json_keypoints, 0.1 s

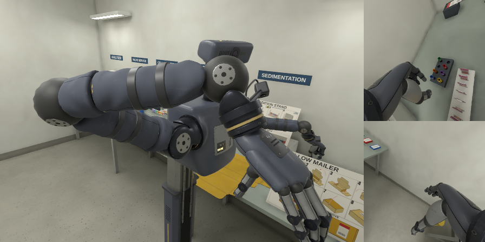R 425 -330 532, 0 0 -100, 100 0 0, 96, tips 15 -12 123, 21 106 124, 4 106 125, -13 107 122, -28 104 102. L 331 678 163, 0 0 -100, -67 -74 0, 14, tips 16 -26 124, 15 -67 126, 6 -44 74, -10 -40 66, -21 -39 60. Base. Camera 496 -612 777, -66 66 -36, 71 71 2
{"right": {"points": [425.7, -329.8, 652.0, 367.5, -329.9, 532.1, 483.5, -329.8, 531.8], "thumb": [14.9, -12.0, 123.1], "index": [21.1, 105.6, 124.2], "middle": [4.0, 106.3, 125.3], "ring": [-12.5, 106.7, 121.6], "little": [-28.1, 104.4, 102.2]}, "left": {"points": [331.0, 678.1, 282.7, 319.6, 664.9, 162.7, 342.8, 690.4, 162.6], "thumb": [15.5, -26.0, 124.1], "index": [15.4, -67.4, 125.6], "middle": [5.9, -43.6, 74.2], "ring": [-9.9, -39.9, 65.6], "little": [-21.5, -38.7, 59.5]}, "base": [0.0, 0.0, 0.000]}

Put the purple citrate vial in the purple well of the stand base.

{"right": {"points": [423.5, -329.8, 652.7, 365.5, -329.8, 532.7, 481.5, -329.8, 532.7]}, "left": {"points": [329.3, 678.2, 283.2, 318.5, 665.3, 163.2, 341.1, 690.2, 163.2], "thumb": [15.5, -25.6, 124.0], "index": [15.3, -66.9, 125.5], "middle": [5.7, -43.8, 74.5], "ring": [-10.0, -40.0, 65.8], "little": [-21.0, -38.9, 59.7]}, "base": [7.1, 0.0, 0.001]}
